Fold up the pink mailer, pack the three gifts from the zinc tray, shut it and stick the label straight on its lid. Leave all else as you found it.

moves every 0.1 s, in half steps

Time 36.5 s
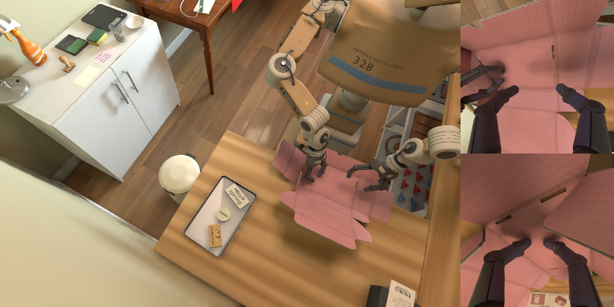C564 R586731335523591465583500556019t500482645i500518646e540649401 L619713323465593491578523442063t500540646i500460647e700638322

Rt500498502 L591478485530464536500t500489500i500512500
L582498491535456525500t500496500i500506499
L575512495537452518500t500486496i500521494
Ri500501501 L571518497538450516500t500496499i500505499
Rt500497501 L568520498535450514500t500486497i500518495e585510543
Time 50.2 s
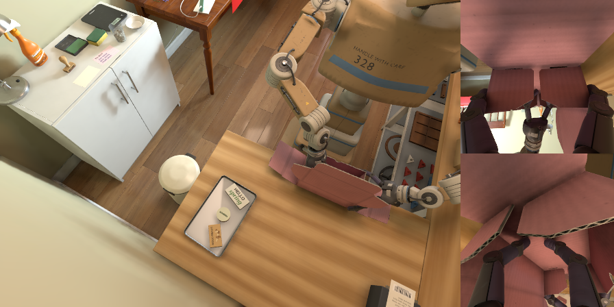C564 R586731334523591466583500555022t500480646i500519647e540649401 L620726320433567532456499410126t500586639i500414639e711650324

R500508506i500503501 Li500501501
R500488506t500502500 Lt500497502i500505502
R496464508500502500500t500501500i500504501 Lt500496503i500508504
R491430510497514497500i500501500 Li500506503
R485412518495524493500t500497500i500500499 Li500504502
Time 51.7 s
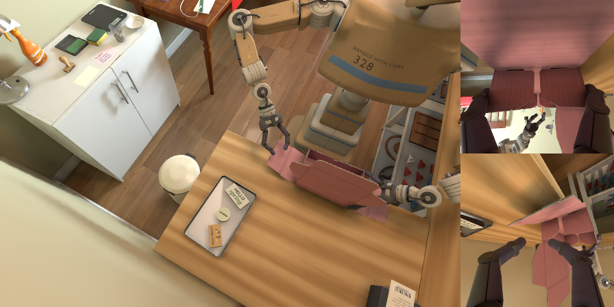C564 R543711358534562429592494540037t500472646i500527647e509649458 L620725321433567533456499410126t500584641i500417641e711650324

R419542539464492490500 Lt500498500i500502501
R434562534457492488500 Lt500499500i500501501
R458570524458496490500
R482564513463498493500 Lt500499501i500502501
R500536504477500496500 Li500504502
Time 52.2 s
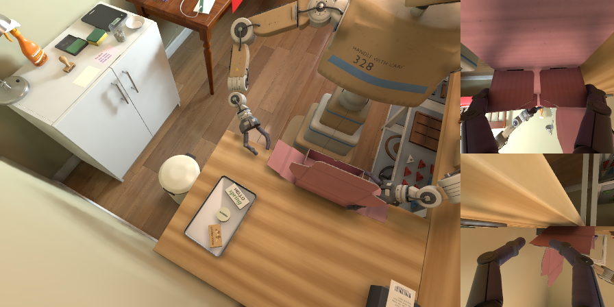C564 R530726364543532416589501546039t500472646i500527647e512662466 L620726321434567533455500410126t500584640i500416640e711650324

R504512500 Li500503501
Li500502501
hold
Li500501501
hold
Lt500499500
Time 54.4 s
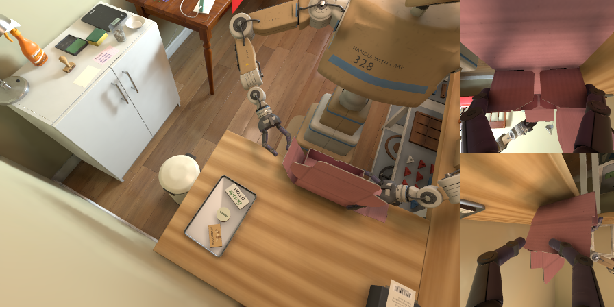C564 R549708355540537416591493540039t500472646i500527647e511657464 L620726321434567533456500410126t500584640i500417641e711650324

R546468481515508494500i500501500 Lt500499501i500501501
R554476478519510495500t500499500i500502500 Lt500498501i500502501
R555482477525514497500 Lt500497502i500504502
R555490477527516498500t500498500i500504500 Lt500498501i500503502
R554498478527520498500i500504500 Li500502501
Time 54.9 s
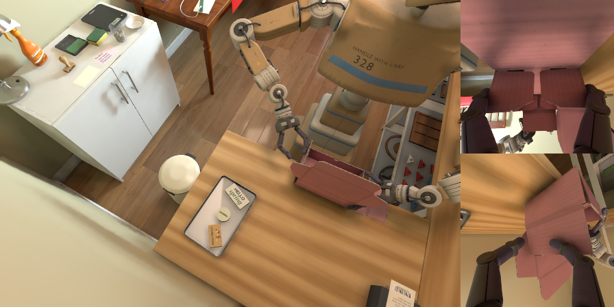C564 R561704350532550420595483528041t500471646i500529647e511656454 L620726321434567533456499410126t500584640i500416640e711650324

R552510478526524496500t500497500i500505500e514496412
R545524483527530492500i500505500 Li500502501
R538534488528534489500 Lt500499501i500501501
R533542490528538489500
R526548490531540497500
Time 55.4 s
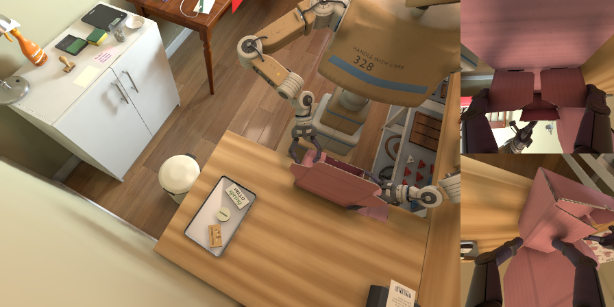C564 R572712345515568428596473495048t500468646i500532646e517656431 L620726321433567533456500410126t500586640i500415640e711650324

R521548488533540507500 Lt500498501i500502501
R514544486529536515500t500503499i500499500
R507542489523532515500t500504499i500495500
R502540495518526513500
R497536499512518510500i500495500e555502458
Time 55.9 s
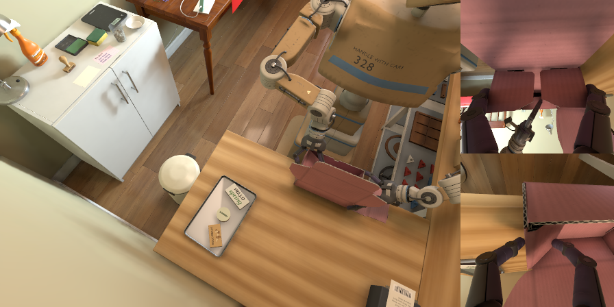C564 R574725342487583445591487460044t500471645i500532646e536656406 L620726321433567533456499410126t500585640i500415640e711650324

R496526501508512510500t500501500e534494470
R497510503504506505500t500502500i500496500
R499502503i500496500
R499500503
hold
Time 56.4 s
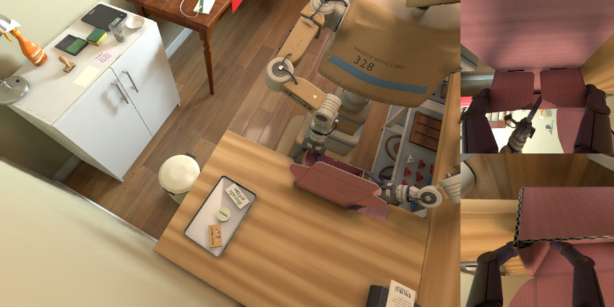C564 R574727342483584448589491456039t500473645i500529646e540655403 L620726321433567533456499410126t500585640i500415640e711650324

Rt500502500i500496500
hold
L499496503
L497496503
hold
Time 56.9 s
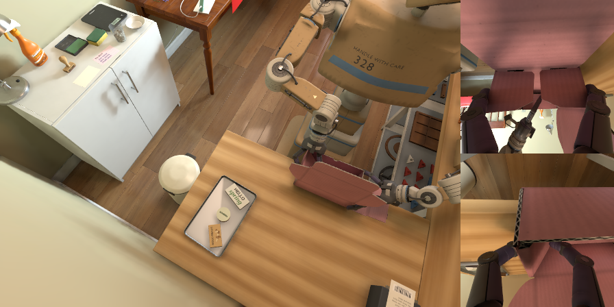C564 R574727342483584448589491456037t500474646i500528646e540655403 L620726321433567533456500410126t500585640i500415640e711650324

Ri500499500
Rt500499500
Rt500501500i500498500
R496500501501500502500t500507498i500489497
R494500500501500504500t500511497i500485496
R494500500501498504500t500513496i500483495
R496500500501498504500t500512497i500484496
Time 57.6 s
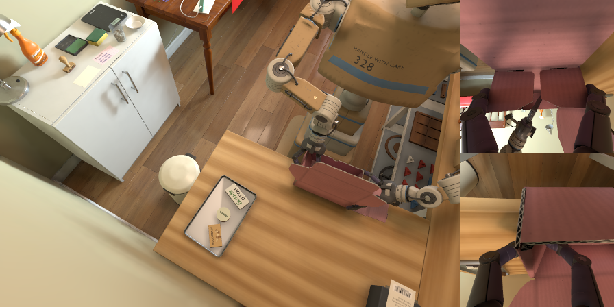C564 R573728342481584449590493456025t500478644i500520644e541655402 L620726321433567533456500410126t500585640i500415640e711650324

R494498500i500489497
R494496502t500507499i500494499
R493498505t500502499i500498499
R492498507t500498500i500501500 Li500501500
Ri500500499
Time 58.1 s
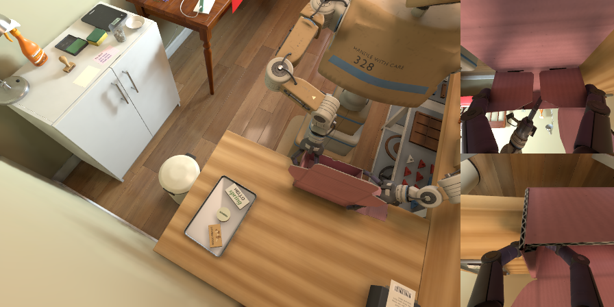C564 R571728342481584449590494457023t500480644i500520645e540655403 L620725321433567533456500410126t500585640i500416640e711650324

hold
Rt500501502i500504502
hold
Rt500502501 Li500502501
Rt500504498i500491498 Lt500498501i500503502
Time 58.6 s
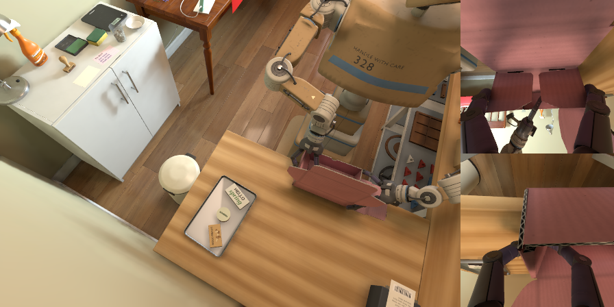C564 R571728342481584449590494457028t500479646i500524646e540655403 L620725321434567533455500410126t500585640i500416640e711650324

Rt500516493i500473489
Rt500526487i500459478
Rt500528485i500461477 Lt500499500
Rt500529485i500462478 Li500502501
Ri500464479
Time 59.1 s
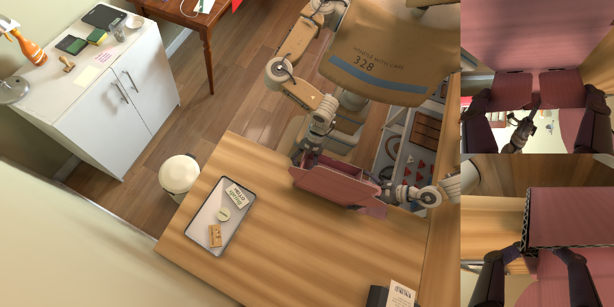C564 R571728342480584449590495456013t500484644i500514643e540655403 L620726321434567533455500411126t500584640i500415640e711650324

Rt500527486i500468481
Ri500471483 Lt500498502i500506503
Lt500496502i500509504
R504496505500502500500 L497496503500502500500
R505496507500504500500e507488491 L496496501500504500500t500497502i500506503
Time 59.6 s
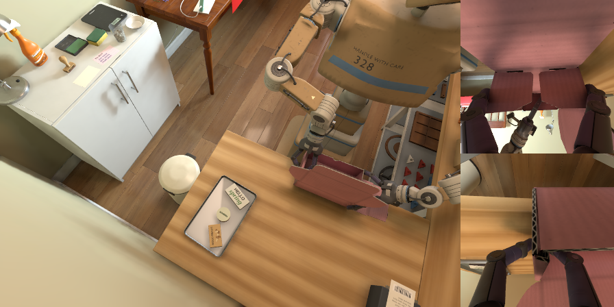C564 R570728342480584449590495456003t500489643i500509643e540655403 L620725321434567533455500411126t500583640i500416640e711650324

R507496508499506498500e511486489 L496498500500506500500t500497502i500506503
R507494506499506498500t500518491i500477487e511488489 L496498500500506500500t500495503i500510505
R504494505t500506497i500491496e509496495 Lt500496502i500508504
Rt500499500i500501500e504498499 L495496504t500497501i500505503
R503496503498500501500t500497500i500503500 Lt500499500i500503501
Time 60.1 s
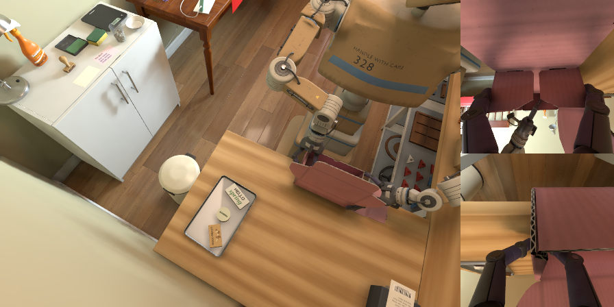C564 R571728343478584450588495452004t500488643i500509643e541653401 L620725320435567536452500412126t500583641i500418641e708650324

Rt500496500i500505500 Li500502501
Rt500493501i500510502 Li500501501
R501496502t500492502i500510503 Lt500501500
Rt500493502i500508503 Li500501500
Rt500497501i500505502
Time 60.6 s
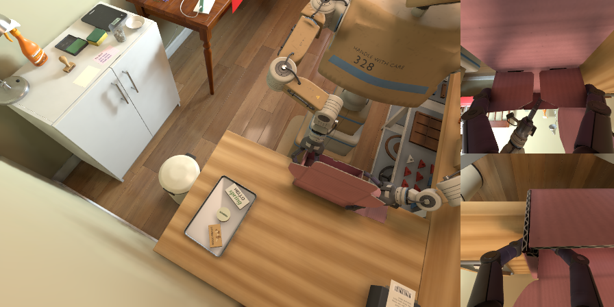C564 R571728343478584450588495453025t500478645i500519645e542653401 L619725320435567536452500412126t500584640i500416641e708650324

Li500501500
R499494503t500501500
R497476503502498495500e490476502 Li500501501
R494454502507498491500i500499500e485446499
R494430500515498488500t500504499i500494498e488416496
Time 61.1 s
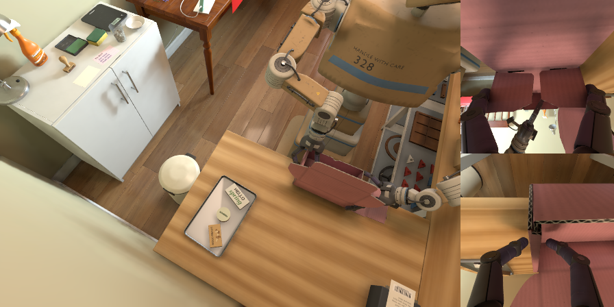C564 R571723343481585452588493453029t500477646i500522647e540647401 L619725320435567536452500412126t500585640i500415640e708650324

R494420502519496489500t500500501i500499500e497400497
R484436508522498490500t500501500e493412505 Le494504500
R474462512522498490500t500499500e490440512
R478480510 Le493496498
R491490505506500498500
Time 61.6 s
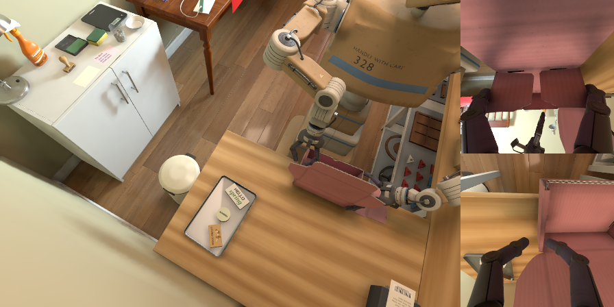C564 R567711344490593465588493454026t500478646i500521646e537628403 L619726320435567536452500412126t500585640i500415640e708650323

hold
R501498504500500500500
hold
hold
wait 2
R499498503
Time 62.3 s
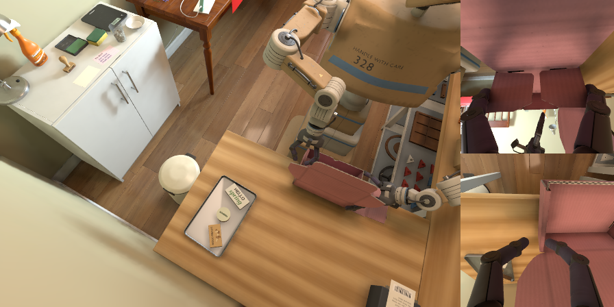C564 R567710345490594467588493454026t500478646i500521647e537627403 L619725320435567536452500412126t500585640i500415640e708649323

R498498505
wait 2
R499498503
hold
R496502501
R492510501500498500500
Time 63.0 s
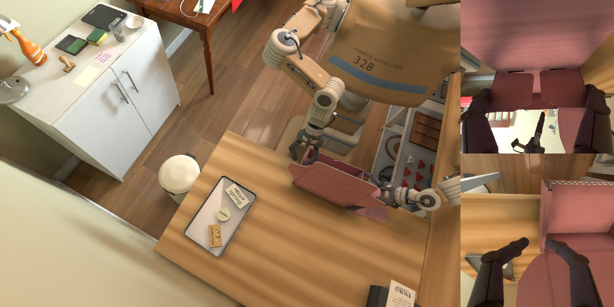C564 R566711345490594467588493454026t500478646i500521647e537628403 L619725320435567536452500412126t500585640i500415640e708649323

R492518501
R494518502
R499516503
R499518503
R497520503
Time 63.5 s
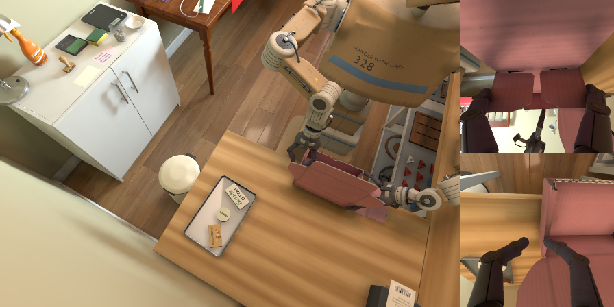C564 R566714344491593466589492455024t500478646i500519644e536631403 L619725320435567536452500412126t500585640i500415640e708649323

R496518506i500503503
Ri500504504 Li500501500
Ri500505504
Ri500505505
Ri500505505
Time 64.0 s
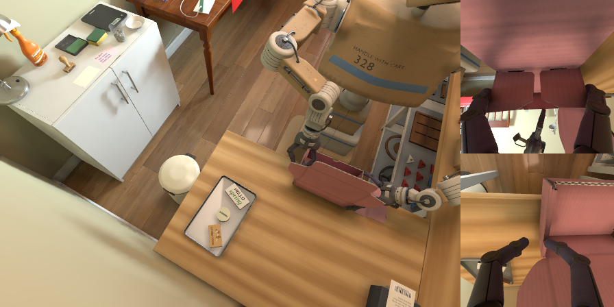C564 R566715344492593465589491455025t500478646i500519644e536631403 L619725320435567536452500412126t500585640i500417641e707649323

Ri500506505
Ri500506505
Ri500507505
R496506506 Lt500499500i500499500
R496486506i500508505 Lt500503497i500495497
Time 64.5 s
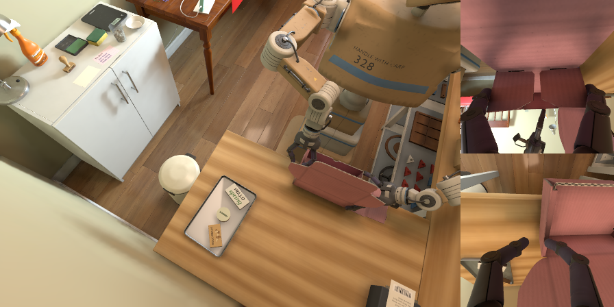C564 R565714345492593465589491455025t500478646i500520646e535631404 L619725320435567536452500412126t500585640i500417641e707649323

R509474496501488504500i500507504 Lt500508494i500491494
R535476485498466505500i500502501 Lt500509493i500491493
R552488478498450507500i500496498 L509490501
R557498474498442507500i500495497 L519478495500496500500i500497498
R558506472498440507500 L535468491499488496500t500489509i500513509
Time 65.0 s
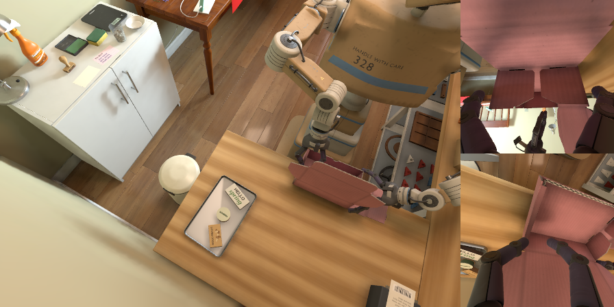C564 R575711340499593464599496487029t500478646i500523648e539629401 L621724319434567535453500412126t500594633i500407634e710648323

R558516472498440505500 L555464492501478491500t500489509
R552534474500448504500e536518476 L570462493501466487500t500488508i500512508
R544562479501460504500 L578464496501456480500t500487506i500512506
R529572487503474501500 L580474502502450478500t500489505i500511505
R513564495502486499500 L581492506501446480500i500510503
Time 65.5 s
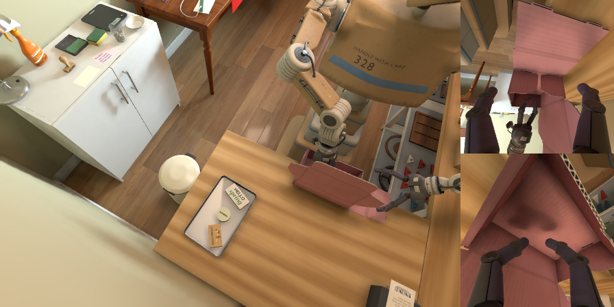C564 R588724333510594467596500529027t500478646i500522647e549636395 L640715317436576512487505401126t500575645i500425645e733641328

R503544501 L581512510500446483500t500495501i500512501
R499526503498500501500 L579534517498446488500t500495500i500513500
R499516503 L574544519496450491500t500494500i500512500
R499512503 L560538518497460493500t500490500i500512500
R498514505 L540526511498472494500t500491500i500512500
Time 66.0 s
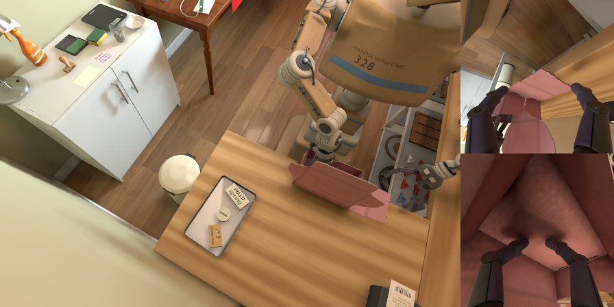C564 R589731332511594467595500531027t500478645i500521646e551641394 L661724319446582483533502406104t500564647i500444647e749643337

L519512506499486496500t500492500i500512500
Rt500501500i500497500 Lt500493500i500512500
Rt500505499i500491498 L498498501t500492500i500512500
Rt500509498i500485496 Lt500492500i500512500
Rt500511497i500483494 Lt500491500i500512500
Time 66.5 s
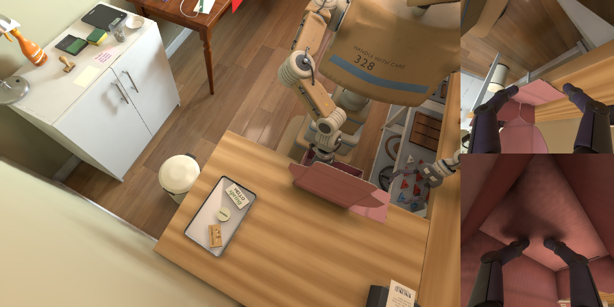C564 R588731332510594467595501531018t500480644i500515644e550641394 L663726320449583479539501408072t500551647i500462647e750644338

Rt500508498i500491497 Lt500491500i500512500
R507510508t500495503i500512504 L499496503t500491500i500512500
Rt500492504 Lt500492500i500512500
Rt500490504i500513504 Lt500489500i500505500
Ri500509502 Lt500488500i500505500
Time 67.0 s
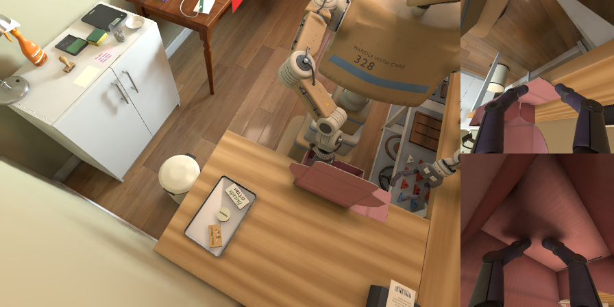C564 R588731332510594466595501531017t500482644i500516645e551641394 L663725320449583479539501408042t500537647i500478647e750644338

Rt500491503i500508502 Lt500487500i500504500
Rt500491504i500509503 Lt500487500
Rt500490504 Lt500496498i500507498
Ri500509503 Lt500488495i500520492
Rt500489504i500509503 L498512501t500495498i500506498
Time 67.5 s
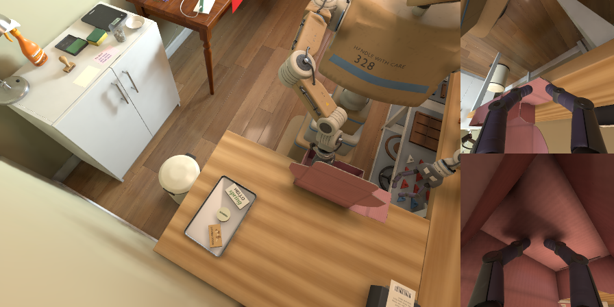C564 R589731332510594467595501531021t500481645i500519646e551641394 L663726320449583479539501408016t500521645i500488644e750644338

Ri500509503 L496538501t500489498i500511496
Rt500488504i500510503 L494556500t500502503i500489504e486524490
L492560501499500503500i500489504e479528491
Rt500488503i500510502 L484550502
Rt500487503 L472524504
